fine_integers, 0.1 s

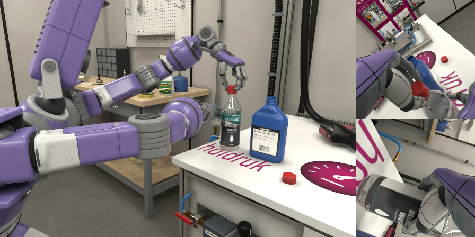R 641 328 106, 92 20 -34, -21 98 -1, 64, tips 15 7 125, 21 86 125, 4 86 125, -13 85 122. L 643 327 243, 10 -10 -99, -77 63 -14, 28, tips 16 -22 125, 25 -65 126, 6 -64 126, -10 -43 56. Camera 465 -666 393, -2 96 -26, 100 2 0
64058,32833,10579,-2063,19095,1372,6358,1493,746,12470,2057,8582,12547,371,8626,12543,-1279,8541,12182,64324,32744,24301,-13175,27852,-2021,2818,1561,-2152,12469,2464,-6503,12592,605,-6438,12579,-990,-4253,5598

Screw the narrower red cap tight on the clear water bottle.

64098,32816,10578,-2045,19096,1404,4891,1724,4389,11823,2013,6628,12339,406,7543,12403,-1249,8071,12164,64284,32778,24261,-13196,27845,-2030,2998,1561,-1953,12369,2464,-6603,12492,643,-6478,12546,-987,-4210,5604
